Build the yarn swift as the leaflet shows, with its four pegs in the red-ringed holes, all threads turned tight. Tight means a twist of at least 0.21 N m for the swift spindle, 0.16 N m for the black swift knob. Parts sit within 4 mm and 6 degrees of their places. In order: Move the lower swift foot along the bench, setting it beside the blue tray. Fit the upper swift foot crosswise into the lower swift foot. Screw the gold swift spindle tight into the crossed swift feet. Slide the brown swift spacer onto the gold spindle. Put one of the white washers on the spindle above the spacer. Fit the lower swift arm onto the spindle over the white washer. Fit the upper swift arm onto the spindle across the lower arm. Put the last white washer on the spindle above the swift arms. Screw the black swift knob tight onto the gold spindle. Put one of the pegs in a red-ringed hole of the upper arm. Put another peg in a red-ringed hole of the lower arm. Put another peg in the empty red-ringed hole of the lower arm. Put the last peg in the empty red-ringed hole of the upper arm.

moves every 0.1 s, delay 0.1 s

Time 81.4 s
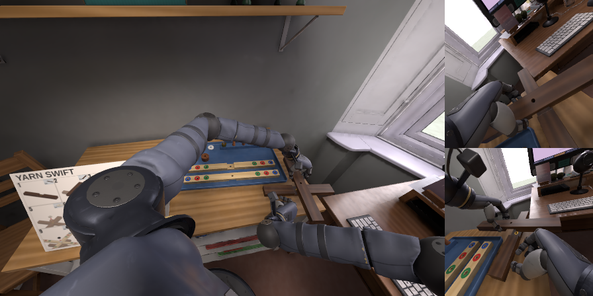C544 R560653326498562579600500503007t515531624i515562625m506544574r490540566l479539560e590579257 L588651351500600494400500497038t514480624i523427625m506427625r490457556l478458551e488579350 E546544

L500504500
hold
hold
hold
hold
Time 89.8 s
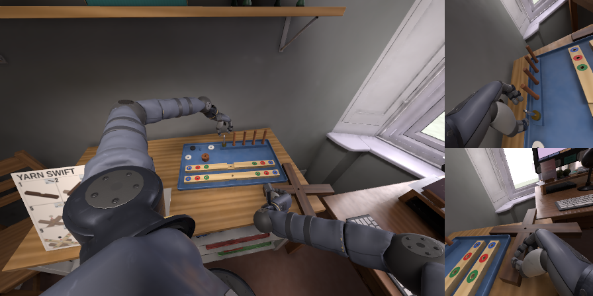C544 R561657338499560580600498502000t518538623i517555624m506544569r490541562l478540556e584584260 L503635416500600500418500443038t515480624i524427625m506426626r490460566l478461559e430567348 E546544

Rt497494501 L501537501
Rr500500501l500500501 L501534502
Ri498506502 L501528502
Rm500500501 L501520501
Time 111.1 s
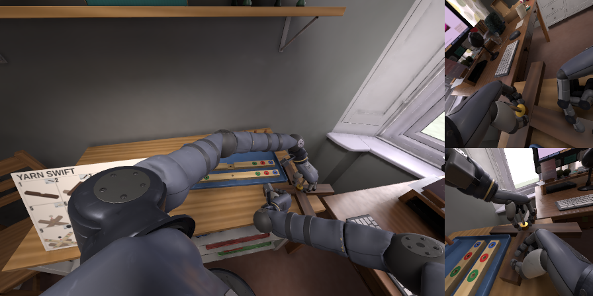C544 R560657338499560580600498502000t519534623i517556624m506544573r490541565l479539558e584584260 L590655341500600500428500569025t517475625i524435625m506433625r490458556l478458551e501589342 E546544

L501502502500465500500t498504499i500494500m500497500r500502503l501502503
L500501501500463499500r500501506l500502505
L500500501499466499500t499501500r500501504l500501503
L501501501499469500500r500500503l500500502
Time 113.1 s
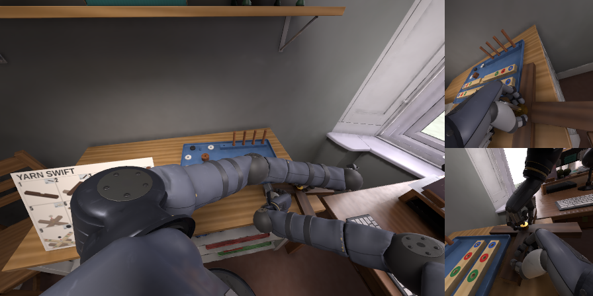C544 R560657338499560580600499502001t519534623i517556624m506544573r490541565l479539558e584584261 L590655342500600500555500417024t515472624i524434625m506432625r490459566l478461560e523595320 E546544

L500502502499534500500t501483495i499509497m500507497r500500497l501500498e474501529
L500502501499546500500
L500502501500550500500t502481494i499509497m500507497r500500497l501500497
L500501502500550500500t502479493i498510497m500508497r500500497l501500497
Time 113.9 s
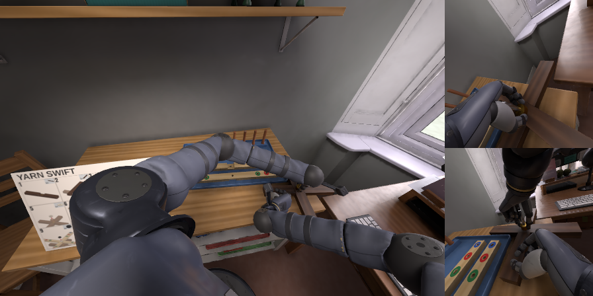C544 R560657338499560580600499502001t519534623i517556624m506544573r490541565l479539558e584584260 L590655341499600500439500421020t516470624i524437625m506435624r490460560l479461555e499592342 E546544

L501501503499547499500t502475491i497512496m500510496r500499497l500499498
L501501503499543500500t502477492i497510497m499509497l500499498
L502501503499538500500t502478493e496483507
L502501503499533500500t501479493m500508497r499499499l500499499
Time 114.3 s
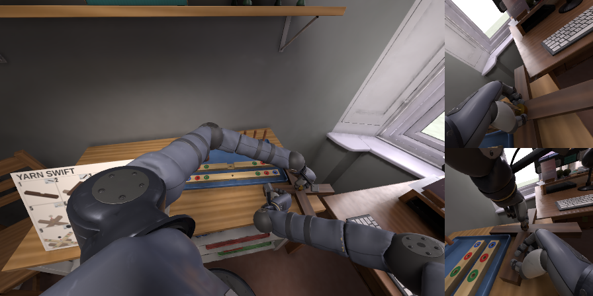C544 R560657338499560580600498502001t519534623i517556624m506544573r490541565l479539558e584583260 L589655341499600500403499477020t516470624i523437625m506435625r490459557l479460552e490586348 E546544

L502501503500531499500t501480493i499510497
L502501503500530499500m501507497r499499499l500499499
L502501503499530500500i499509497r500498499
L503501503499531500500
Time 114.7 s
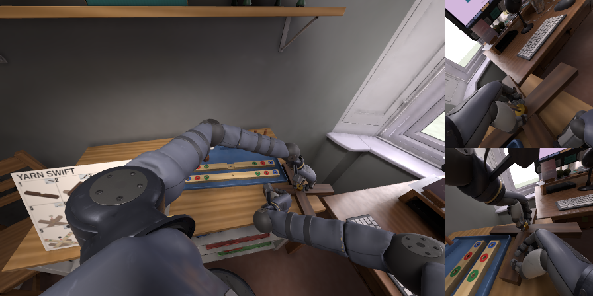C544 R560657338499560580600498502001t519534623i517556624m506544573r490541565l479539558e584584260 L589655341499600501402499522020t516471624i524437625m506435625r490458556l478459551e491583349 E546544

L503501503500537499500e520521485
L503501502500542499500
L503501501499531500500
L503501501499514500500
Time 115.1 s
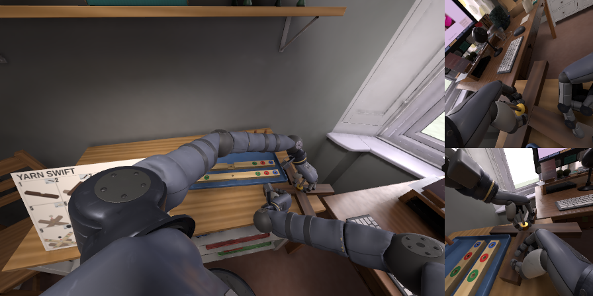C544 R561657338499560580600498502000t519535623i517556624m506544573r490541565l479539558e584584260 L589655341500600501428500569020t517471624i524437625m506435624r490457556l478459551e499590343 E546544

Lt499478493i498510497
hold
Lt499480493i498509497
L503501501499499500500t500491498i499504499m500503499
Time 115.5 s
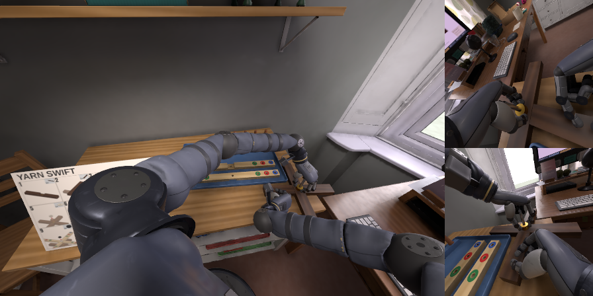C544 R560657338499560580600498502000t519535623i517556624m506544573r490541565l479539558e584584260 L589655341500600500432500573020t516471624i524437625m506435624r490457556l478459551e502590341 E546544

L503501501499497500500t500501500i500499500m500499500
L503501501500496500500t500502500i500498500m500498500
L503501501500495500500t500502500i500497500m500497500
L502501502500485500500t500502500i500496500m500496500
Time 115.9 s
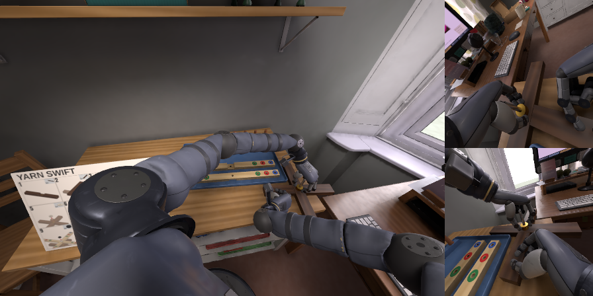C544 R560657338499560580600498502001t519534623i517556624m506544573r490541565l479539558e584584260 L590655341500600500429500571025t517474624i524435625m506434624r490457556l478459551e501590342 E546544

L501502502500470500500t499504499i500495500m500496500r500501502l500501501
L500502502499462500500t498503499i500496500r500502506l501502505
L500501501499463500500t498502500m500498501r500502504l500501504
L501501501499466500500r500503504l501502504e486495507
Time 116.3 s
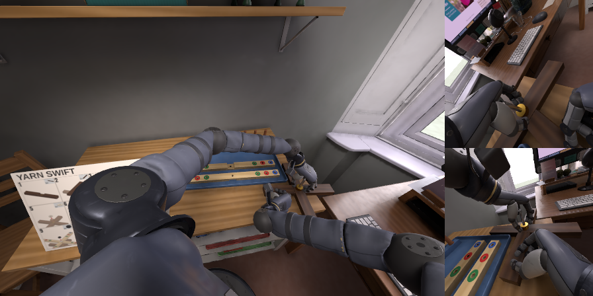C544 R560657338499560580600498502001t519534623i517556624m506544573r490541565l479539558e584584260 L590655342500600500406500534034t516478624i524430625m507429624r490458559l478460554e493589346 E546544

L501502501499467500500i500499500r500502504l500501504
L500502501499466500500
L501501502500466500500l500499503
L501501502500463501500r500500502l501500502
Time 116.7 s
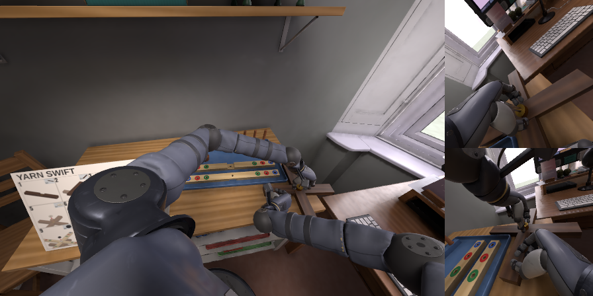C544 R560657338499560580600499502001t519534623i517556624m506544573r490541565l479539558e584584260 L589655341500600500401500486035t515478624i524429625m507428625r490461564l478461558e488588348 E546544

L502501501500457500500l501500501
L502501502500451500500r500499501
L501502502500450500500r500499501e527515482
L501501502500450500500
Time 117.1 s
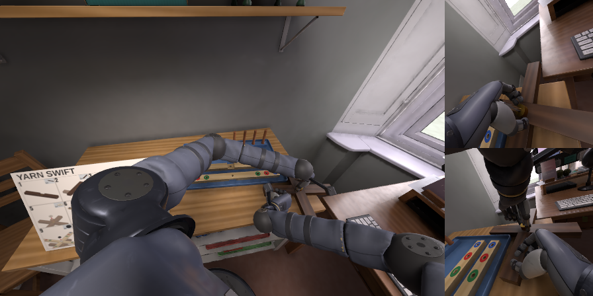C544 R560657338499560580600498502001t519534623i517556624m506544573r490541565l479539558e584584260 L590655341500600499430500429035t515478624i524429625m507428625r490460565l479461560e492594344 E546544

L501501502500450501500
L501502501500450501500
L501502502500450501500e542503468
L500502502500450501500t500495500i500507500m500505500
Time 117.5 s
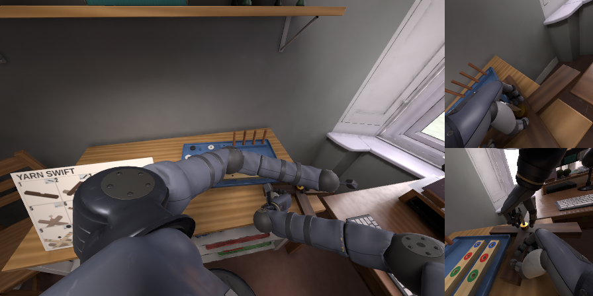C544 R560657338499560580600499502001t519534623i517556624m506544573r490541565l479539558e584583260 L590655341501600500495500400035t515478624i524429625m507428625r490460566l479461560e507600333 E546544

L500501501500450501500i500509500
L500502500499460502500t500495500i500504500m500505500e535489469
Lt500496500i499504500m500505500
L500502501500506500500t500496500i499500500m500501500e496496509
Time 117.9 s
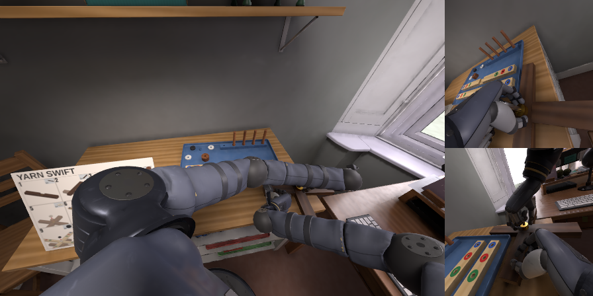C544 R560657338499560580600499502001t519534623i517556624m506544573r490541565l479539558e584584261 L590655342500600500555500417025t515473624i524435625m507433626r490460566l479461560e523597319 E546544

L500502502500530500500t500498500m500501499
L500502502500545500500t500491497i499505498m500506497r500500499l500500499
L500502501499550500500t501481494i499510497m499511496r500500497l500500497
L500502501499550500500t501474490i498513496m499514495l501500497
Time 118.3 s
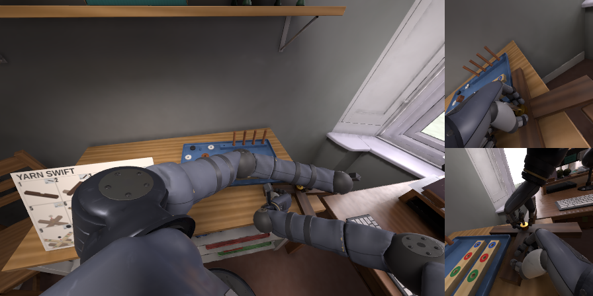C544 R560657338499560580600499502001t519534623i517556624m506544573r490541565l479539558e584583260 L590655341500600500512500401021t516471624i523436625m507434625r490460566l479461559e516597328 E546544

L500502502500550500500t501473490i498513496m499514495r500500497
L500502502500551500500r500500497l501499497
L500501502499551500500t500474490e465488524
L500502503499550500500t500475491i499511497m500512496r500500497l500500498
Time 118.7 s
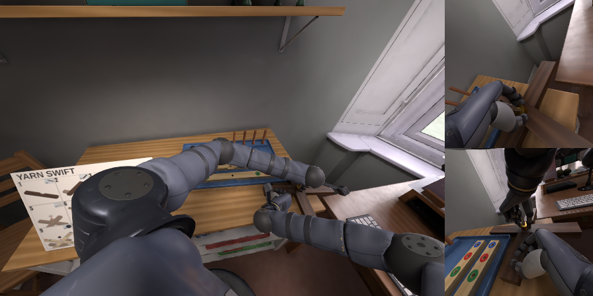C544 R560657338499560580600499502001t519534623i517556624m506544573r490541565l479539558e584583261 L590655341500600500441500419019t517470624i523437625m506435625r490460561l479461555e499596340 E546544

L500502503500549500500t499477492i499510497r500500497l500500498
L500502503500546500500t499479492i499509497m500510496l500500498e485482513
L501502503499539500500t499480493i499508497m500510496r500499498l500499498
L501502504499534499500t498481494i499507498
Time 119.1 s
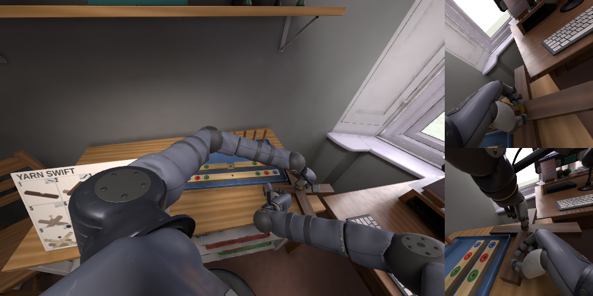C544 R560657338499560580600498502001t519534623i517556624m506544573r490541565l479539558e584583260 L590655341499600501403499475019t516471624i523438625m506435625r491460558l479460553e489589347 E546544

L501501504499533499500t498482494m500509497r499499498l500499499
L501501504500532500500r499499499l500499499
L502501504500532500500
L502501504499533500500r500498499l500499499
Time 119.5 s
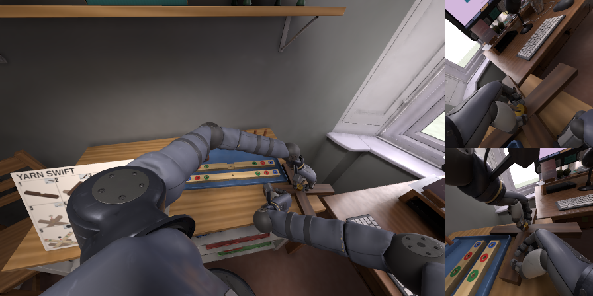C544 R560657338499560580600498502001t519534623i517556624m506544573r490541565l479539558e584583261 L589655341499600501403499523020t516471624i524437625m506435625r490459557l478459551e490586348 E546544

L503501504499537500500
L503501503499540499500
L503501503499529499500
L503501502499513499500
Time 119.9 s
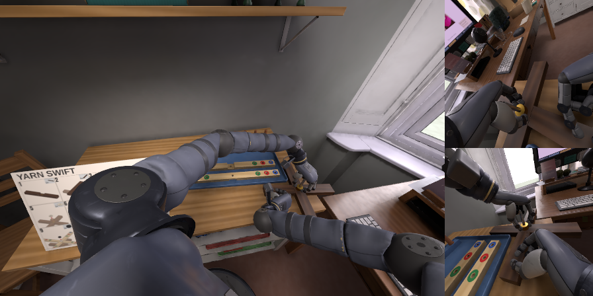C544 R560657338499560580600498502001t519534623i517556624m506544573r490541565l479539558e584583261 L589655341500600500428500569020t517471624i524437625m506435625r490457556l478458551e499590343 E546544

hold
hold
L504501502500498500500t497483495i499506498m500508497
L504501502500497500500t498492498i500503499m500503499
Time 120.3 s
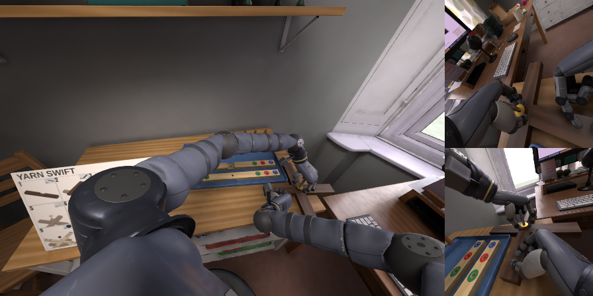C544 R560657338499560580600498502001t519534623i517556624m506544573r490541565l479539558e584583260 L589655341500600499432501573020t517471624i524438625m506435625r490457556l478458551e502590341 E546544

L503501502500496500500t500501500i500499500m500499500
L503501503500493500500t500501500i500498500m500498500
L503501503500480501500t500502500i500497500m500497500e484496509
L502502502500466501500t499503500i500496500m500496500
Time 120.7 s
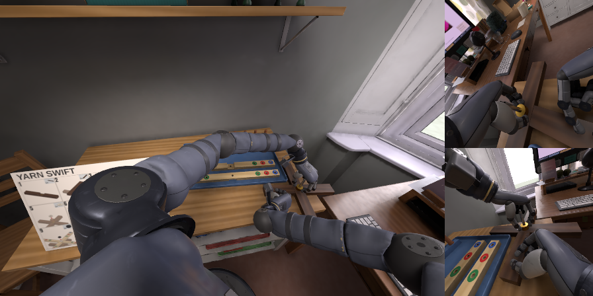C544 R560657338499560580600499502001t519534623i517556624m506544573r490541565l479539558e584583260 L589655341500600500425500566024t517474624i524436625m506434625r490457556l478458551e500590342 E546544

L501501502500463500500t499504499i500494500m500495500r500501502l500501501
L500501501500466499500t499503500r500501504l501502505
L501501501500468499500r500503505l500502504
L501502501499468500500t499500500r500502506l501502504
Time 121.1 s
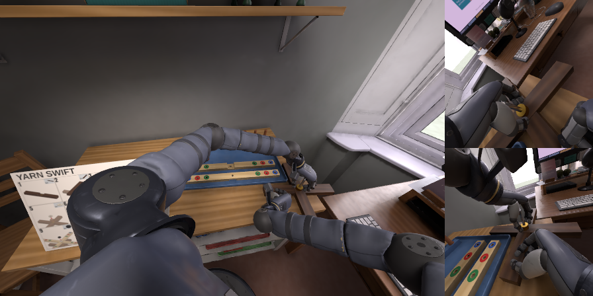C544 R560657338499560580600499502001t519534623i517556624m506544573r490541565l479539558e584583260 L590655342500600501402500520034t516478624i524430625m506429625r490458559l478460553e491587347 E546544

L501501501499468500500i500499500r500500504l500501505
L501502501499467500500r500499504
L501502502500463500500r500500502
L502501502500457500500r500500502
